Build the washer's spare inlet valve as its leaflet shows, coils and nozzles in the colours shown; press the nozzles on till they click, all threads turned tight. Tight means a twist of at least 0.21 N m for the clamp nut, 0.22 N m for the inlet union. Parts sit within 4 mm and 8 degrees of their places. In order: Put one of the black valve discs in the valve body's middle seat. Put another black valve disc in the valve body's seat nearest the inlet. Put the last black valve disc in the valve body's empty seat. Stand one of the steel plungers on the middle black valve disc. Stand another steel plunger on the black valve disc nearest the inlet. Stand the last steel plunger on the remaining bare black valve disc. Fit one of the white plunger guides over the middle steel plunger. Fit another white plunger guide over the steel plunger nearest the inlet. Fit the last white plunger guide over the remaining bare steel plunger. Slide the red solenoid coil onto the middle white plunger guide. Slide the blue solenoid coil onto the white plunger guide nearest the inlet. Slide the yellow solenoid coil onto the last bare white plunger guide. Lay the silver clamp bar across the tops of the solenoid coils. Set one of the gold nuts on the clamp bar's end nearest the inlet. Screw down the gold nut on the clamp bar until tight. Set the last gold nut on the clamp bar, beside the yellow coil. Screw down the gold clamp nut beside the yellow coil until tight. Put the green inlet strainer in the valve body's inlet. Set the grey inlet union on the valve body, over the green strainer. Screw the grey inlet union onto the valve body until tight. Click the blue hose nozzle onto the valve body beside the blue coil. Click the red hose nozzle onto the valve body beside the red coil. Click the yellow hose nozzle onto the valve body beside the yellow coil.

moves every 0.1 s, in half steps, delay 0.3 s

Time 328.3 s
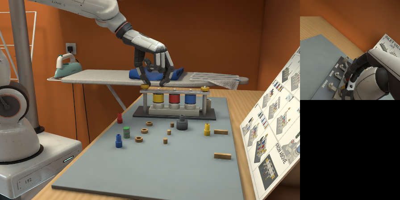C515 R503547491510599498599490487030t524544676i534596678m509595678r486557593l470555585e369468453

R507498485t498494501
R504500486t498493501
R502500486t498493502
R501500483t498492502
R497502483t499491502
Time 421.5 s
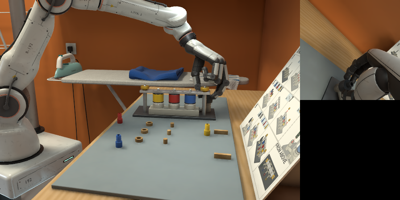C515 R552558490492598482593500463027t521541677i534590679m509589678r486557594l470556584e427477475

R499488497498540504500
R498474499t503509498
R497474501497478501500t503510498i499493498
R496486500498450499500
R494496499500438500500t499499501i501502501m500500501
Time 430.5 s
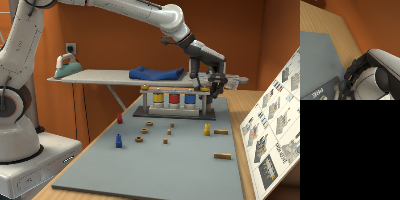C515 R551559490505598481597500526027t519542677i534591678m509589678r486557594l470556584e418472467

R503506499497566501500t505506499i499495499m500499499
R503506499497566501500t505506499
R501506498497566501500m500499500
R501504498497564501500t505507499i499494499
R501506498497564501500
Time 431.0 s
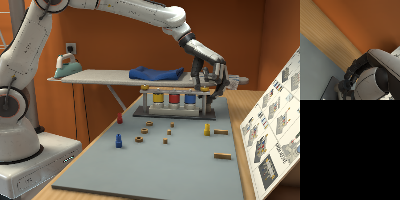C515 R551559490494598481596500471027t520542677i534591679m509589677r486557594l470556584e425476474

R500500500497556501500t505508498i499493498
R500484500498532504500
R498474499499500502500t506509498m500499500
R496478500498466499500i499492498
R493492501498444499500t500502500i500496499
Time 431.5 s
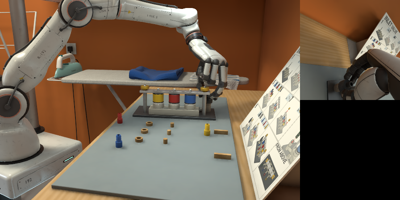C515 R552558490485598488563500423027t520542677i534591679m509589678r486557594l470556584e440487482

R495498502500434500500t497497501i501503501
R496496500501434498500t496495501i501505501m500501500
R494496499502436496500t497495501
R494496499502436496500
R494496499503436497500
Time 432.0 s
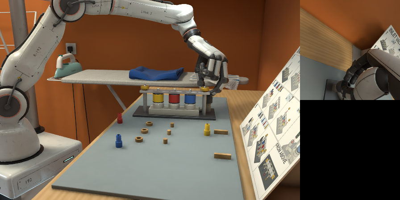C515 R552555490488598482584501446016t525549676i533584677m509588678r486557594l470556584e432481478

R494496499503438497500
R495498497503442499500t499500500
R496498498503444499500
R496496498503450497500
R495496496503452497500
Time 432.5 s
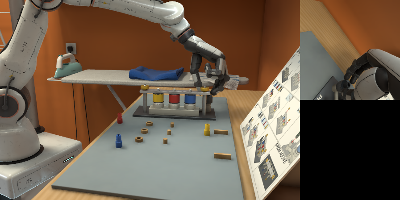C515 R551555490500598478600501504023t522544677i534588678m509589678r486557594l470556584e420473470

R497498497504458500500
R499496497504476500500
hold
hold
hold
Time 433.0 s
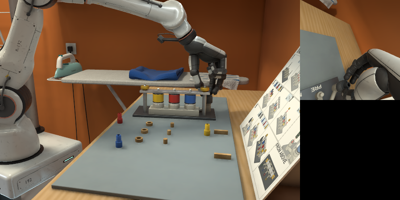C515 R551555490510598481587501549023t521544677i534588678m509589678r486557594l470556584e418472465

R498514499
R496530498500504500500
R496526500500520500500
R497512501500536500500
R499508502499546502500
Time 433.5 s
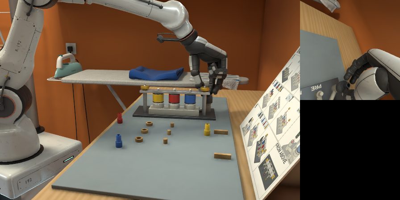C515 R551556490511598482586500551023t521544677i534588678m509589678r486557594l470556584e418472465

R502504501499550502500t504503500m500499500
R500502500498552499500t504504499i499497500
R500502500498554499500t504505499
R503502499498560499500t504506499
R503502499497564501500i499496499
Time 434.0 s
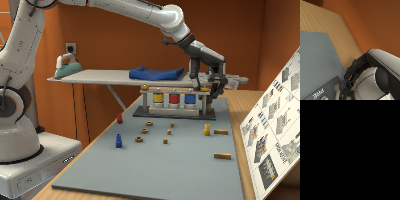C515 R551559490503598481598501521028t519541677i534590678m509590678r486557594l470556584e419473468

R501502498497566501500t503507499m500499500
R501502498497566501500
R501502498497564501500t503508498
R501502498497564503500t503509498i499495498
R501502498497564503500
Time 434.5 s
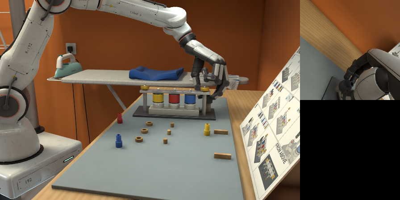C515 R552559490493598482594500465027t521541677i534590679m509589678r486557594l470556584e426477475

R501490498498546504500t502509498m500498500
R498474499499518502500t502510498i499494499
R498472499497484501500
R496482500498454499500t501509498
R494496499500440500500t499500500i501501500m500501500
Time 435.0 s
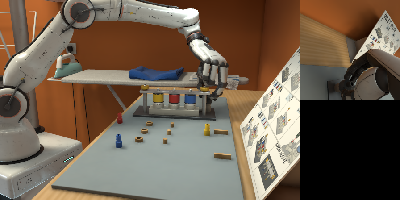C515 R552559490484598488562500421027t522542677i534590678m509589678r486557594l470556584e441488482

R494496499501436498500t499498501i501504501
R496498500501434498500t498497501
R493498501501436498500t498497501
R494498499503436497500t499497500
R494496499503436497500t499497500
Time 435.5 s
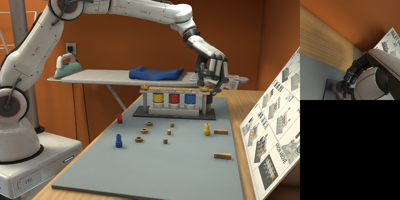C515 R552555490489598481587501450017t523549676i533586677m509588678r486557594l470556584e431480477

R495496497503438497500
R495498497503444497500
R495498497503448499500
R495496497503450499500
R497498497504452500500
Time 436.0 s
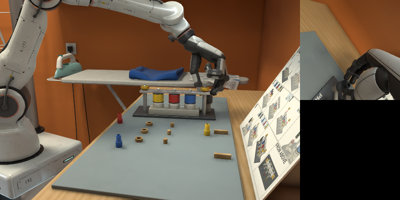C515 R551555490501598478600501509023t521545676i534588678m509588678r486557594l470556584e419473469

R497508497504464500500
R499524497
R498526499503510499500
R498516499502532501500
R500512500502544501500
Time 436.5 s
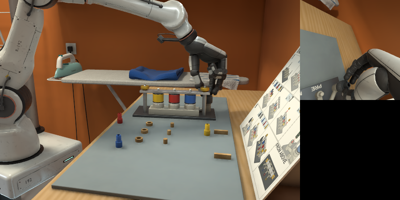C515 R551556490510598481586501551023t521544676i534588678m509588678r486557594l470556584e418472465

R500508500500548500500t502504500
R500504500498550499500
R501504498497554501500t503505499i499497499
R501504498497560501500t503506499
R501504498498564499500t503506499m500498499
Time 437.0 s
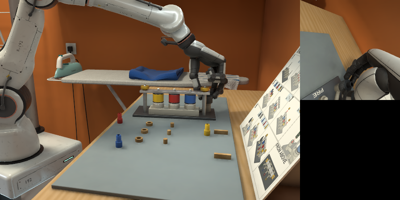C515 R551559490505598481597500525028t520541677i534590679m509590678r486557594l470556584e418472467

R501504498498566499500t503507499i499496499
R501504498497566501500
R501504498497566503500t503507499i499495499
R502504496497566501500t502508498m500497499
R502504496497566501500i499494498
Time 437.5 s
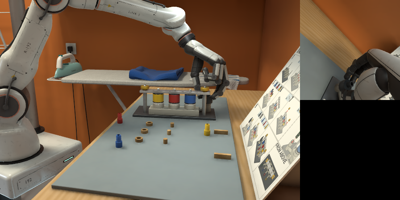C515 R551559490494598482595500470028t521542677i534591678m509590678r486557594l470556584e425476474

R501498498497554503500t502509498
R499482497498530504500i499494498
R496472498499500502500t503510498i499493498
R496476500498466499500
R496492500498444499500t500502499i500499500m500501500
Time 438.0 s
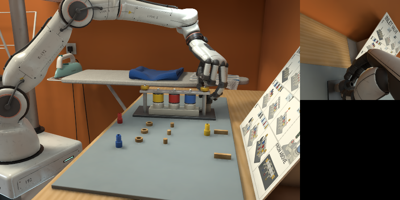C515 R552559490484598488563500423027t521542677i534590678m509590678r486557594l470556584e440488482

R496498500501436498500t498498500i501504501
R494498499501436498500t498497501
R494496499501436498500t497497501i501503501
R493496501502436496500t499497501
R494496499503436497500
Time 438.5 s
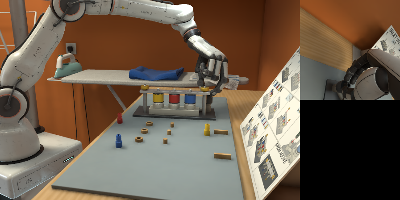C515 R552555490488598482585501447017t524549675i533585677m509588677r486557594l470556584e432481478

R494498499503438497500t500498500
R495498497503442497500
R495498497503444499500
R496498498504448500500
R496498498504452500500
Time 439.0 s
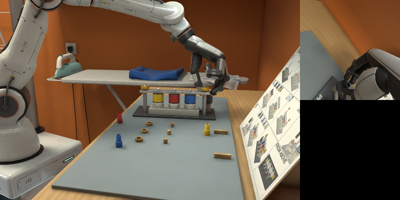C515 R551555490501598478600501509023t521545677i534588678m509588677r486557594l470556584e419473469

R497498497503458497500
R499496497503476497500
hold
hold
hold
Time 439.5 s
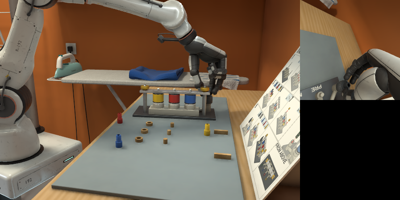C515 R551555490511598481586500551023t521544676i534588678m509588677r486557594l470556584e418472465

R496516498
R496530498500504500500
R497524501499520502500
R497512501499536502500i499500500
R500510500500544500500t502503500i499499500m500500501
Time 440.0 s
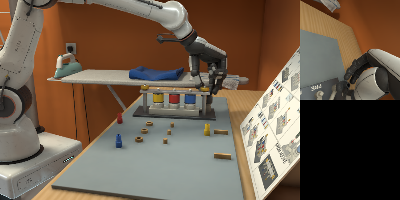C515 R551557490511598482586500551023t521544676i534588678m509588677r486557594l470556584e418472465

R500508500500550500500i499498500
R500504500500552500500t503504500
R500502500498556499500t503505500
R503502499497562501500t504506499i499497499
R503502499497564501500i499496499m500498499
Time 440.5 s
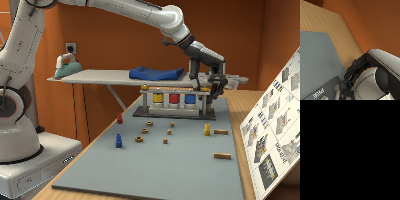C515 R551559490503598481599500517028t519541677i534590679m509590678r486557594l470556584e419473469

R503502499497566501500t504507498
R501502498497564501500i500496499
R501502498497564501500t503508498
R501502498497564501500t503509498i500495498m500498499
R501500498497564503500
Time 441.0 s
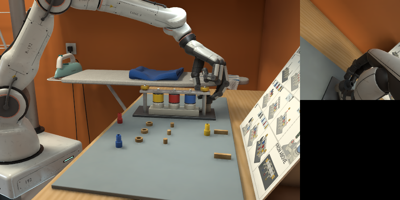C515 R552559490493598482594500465028t521541677i534590679m509589678r486557594l470556584e427477475

R501490498498544504500t503510498
R500474500499518502500i498494499
R498470499497486501500t503510498
R496482500498456499500t502508498m500499500
R494496499500438500500t499500500i500501500m500501500
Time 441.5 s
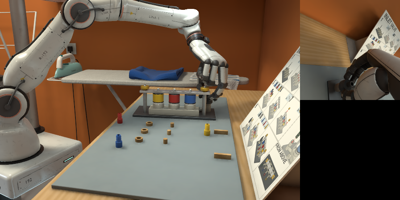C515 R552559490484598488562501421027t521542677i535590678m509589678r486557594l470556584e441488482

R494496499501434498500t498498501i501504501m500501501
R496498500501434498500t497497501
R493498501502436496500t498497501
R494496499503438497500t499497500
R494496499503438497500
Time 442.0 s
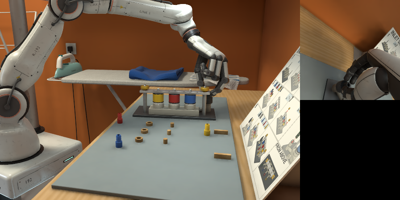C515 R552555490489598481587501451017t524549676i533586677m509588677r486557594l470556584e431480477

R494498499503438499500t500498500
R494498499503442499500
R495496497503446497500
R495496496503450497500
R495498496504454500500
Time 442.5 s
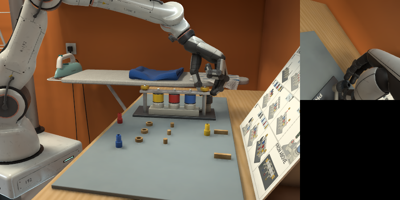C515 R551556490500598478600501508022t521545676i534588678m509589678r486557594l470556584e420473470

R497508497504466500500
R499524497503484499500
R498526499503508499500
R498516499502530501500
R498510499502542501500
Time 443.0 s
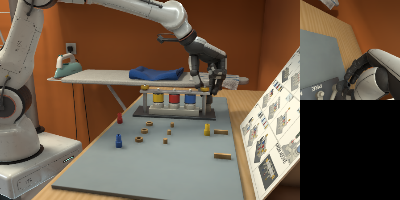C515 R551556490510598481587501550023t521544676i534588678m509589678r486557594l470556584e418472465

R500506500500548500500t502504500
R500506500499552502500
R500504500499554502500t502505499i499497499
R501504498498558499500i499496499
R503504499498564499500t503506499m500499499
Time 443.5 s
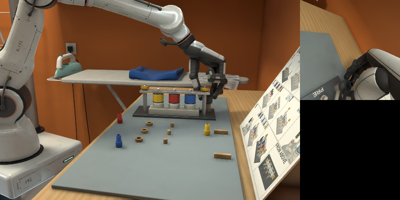C515 R551559490506598481596500526027t520541677i534591679m509589678r486557594l470556584e418472467

R503504499497566501500i499495499
R503504499497566503500t503507499
R501504498497566503500i499495499
R501504498497564501500t503508498
R501504498497564501500i499494498
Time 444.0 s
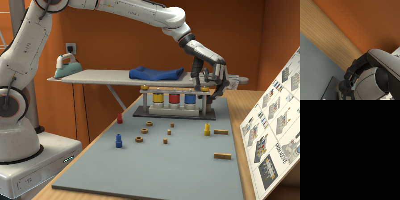C515 R552559490493598482594500465027t521541677i534590678m509589678r486557594l470556584e428478476

R501500498497556501500t503509498m500499500
R499484497499534502500
R498472499499502502500t503510498
R496476498497468501500t503509498i499493499m500499500
R496490500497446501500t501503499i500497500
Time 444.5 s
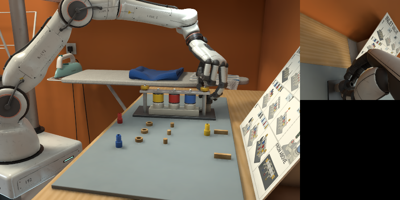C515 R552559490485598488564500423027t521542677i534590678m509589678r486557594l470556584e440487482

R495498502500436500500t499499500i501503501m500501500
R494498499501436498500t498497501i501504501
R494496499502436496500t498497501i500504501
R493496501503434497500t498496501
R494496499503436497500i500501500
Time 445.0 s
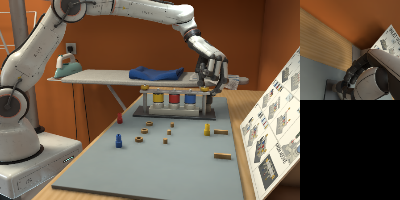C515 R552556490487598482584501445016t524549675i533585677m509588678r486557594l470556584e433481478

R494498499503438497500
R494498499503442497500t500499500
R495498497503446497500
R495496497503448499500
R495496496504452500500
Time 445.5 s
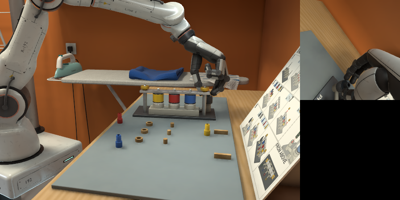C515 R551556490500598478600501504023t521545677i534589678m509589678r486557594l470556584e420473470

R497498497504458500500
R499498497503474499500
R498498499503492499500
hold
hold
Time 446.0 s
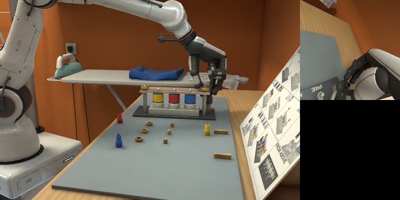C515 R551556490510598481588501548024t521544677i534589678m509589678r486557594l470556584e418472466

R498514499
R498528499500504500500
R498524499500520500500
R497514501500536500500
R499506502500544500500t502504500
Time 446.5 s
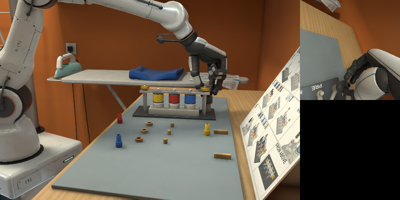C515 R551557490511598482586500552024t521544677i534589678m509589678r486557594l470556584e418472465

R499502502500548500500i499497499m500499500
R500502500500550500500t503506499
R502502501497556501500i499496499
R502502501497560501500t504507498m500498500
R503502499498564499500
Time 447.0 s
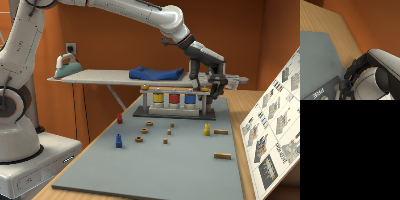C515 R551559490504598481597500522028t519541677i534591678m509590678r486557594l470556584e418472468

R501500498498566499500t504508498i500496499m500498500
R501502498497566501500t504509498i500495499m500498500
R503502499497566503500t504510498
R501502498497566503500i499495499
R501502498497564501500t504511498
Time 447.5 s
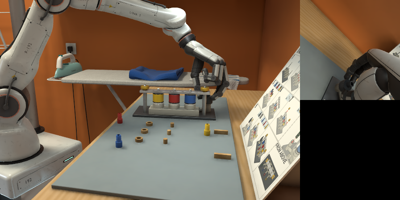C515 R551559490494598482594500467028t521541677i534590678m509589678r486557594l470556584e426477474

R501492498499548502500t504511498i498495499
R498476499t504512498m500497499
R496472498497488501500i498494499
R496480500497458501500
R496494500500442500500t499501500i501500500m500501500
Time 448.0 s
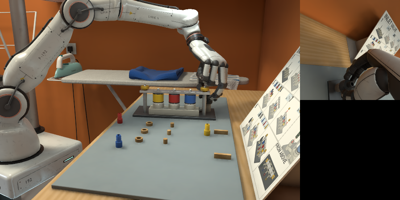C515 R552559490485598488562500422027t521542677i534590678m509590679r486557594l470556584e441488482

R496496500501436498500t498499500i501504501
R494496499501436498500t497498500
R494498499501436498500t496498500m500501500
R494498499502434496500t497497500
R494496499503436497500t499496501
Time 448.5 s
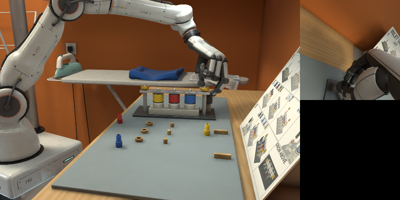C515 R552556490488598482586501449016t525550676i533586678m509588678r486557594l470556584e431480478

R494496499503438497500
R495498497503442497500
R495498497503446499500t500499500
R497496497504450500500
R496498498504452500500
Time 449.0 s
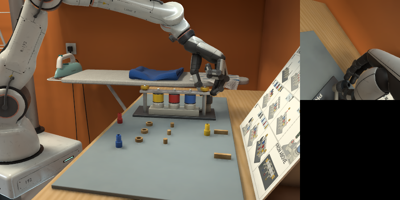C515 R551556490501598478600501507022t521545677i533588678m509589678r486557594l470556584e420473470

R497506497503464497500
R498522499503482497500
R498526499502506501500
R498516499501530503500
R500510500502542501500i500499499
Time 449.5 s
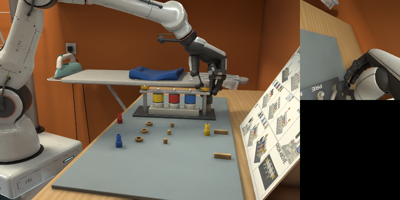C515 R551556490510598481587501550023t521544677i533588678m509589678r486557594l470556584e418472465

R500508500500548500500t503503500
R500506500500552500500t504504500i500498499
R500504500500554500500t505505500
R501502498498558499500t505506499i499497499
R501492498496550498500m500498500
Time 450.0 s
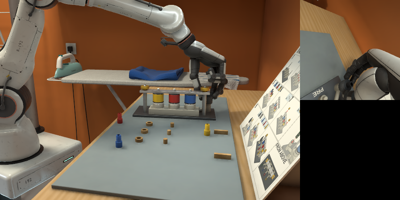C515 R551559490505598480596500527027t518541677i534591678m509589678r486557594l470556584e419472467

R500476500498526499500t505507498m500497499
R498470499498496499500
R496478498498466499500t502507498i499496499
R494496499497448501500t499500500i500500501m500501500
R494498499500444500500t497497501i501501501
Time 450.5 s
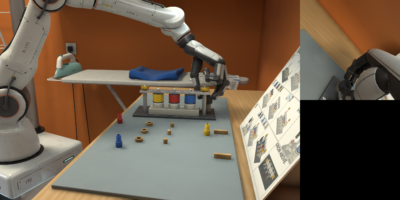C515 R551558490497598480599500485027t522542677i534590678m509590678r486557594l470556584e422475472

R496500498503444499500
R497498497503450499500
R497498497503452499500t499499500
R496496498503464499500
R496496498503482499500
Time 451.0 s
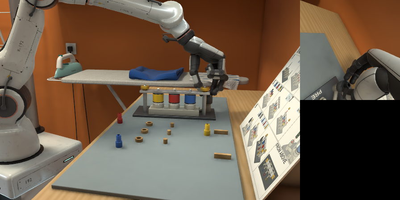C515 R551556490505598479596501527022t522545676i534588678m509589678r486557594l470556584e418472467

R498498499
hold
hold
R498498499502504501500t500494500i500506500m500505500
R498498499500508500500t500493500i500508500m500507500
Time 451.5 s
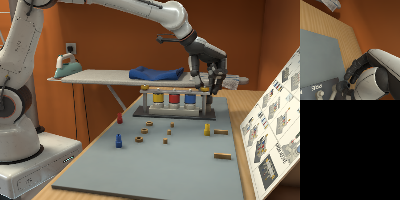C515 R551556490511598482586500551023t521545676i534588678m509589678r486557594l470556584e418472465

R498498499500510500500
R498496499500508500500t500497500
hold
hold
hold
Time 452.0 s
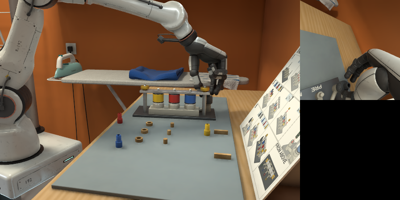C515 R551556490510598482588500547036t521538676i534595678m509595678r486557594l470556584e418472465

R496512498
R496526498
R498528499
R498520499
R498510499
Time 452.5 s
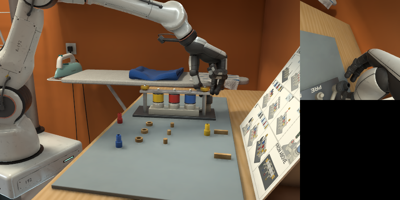C515 R551557490509598482589500546037t521537676i534596678m509596678r486557594l470556584e418472466

hold
hold
hold
Rt500505500i500495500m500495500
hold
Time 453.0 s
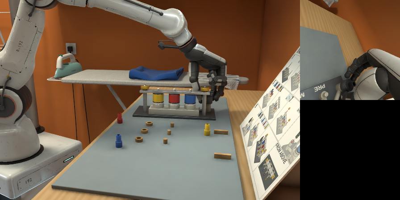C515 R551562490509598482589500546037t521537676i534596678m509596678r486557594l470556584e419472466

Rt500505500i500495500
Rt500499500i500494500m500495500
Rm500495500
Ri499500500m500499500
Rt501513497i499495498m500497498r500500498l500500499
Rt502525493i498490496m499493496r500500496l500500496
Rt503532490i498485495m499488494r500500496l501500496
Rm499488495r500500496l501501496
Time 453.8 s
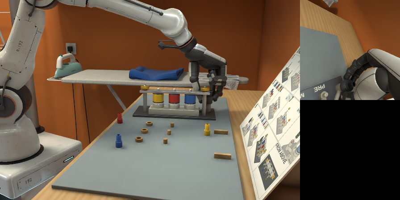C515 R552562490509598482589500546030t521538677i534589679m509589678r486557594l470556584e419472466

R498498499500512500500r500500496l501501497
R500498500500528500500r500500496l501501497
R500498500500540500500r500501496l500501497
R500498500500546500500t505526492i497488496m500489496r500501496l500501497
R502498501498546499500t506529491i497486496m500487495r500501496l500501497
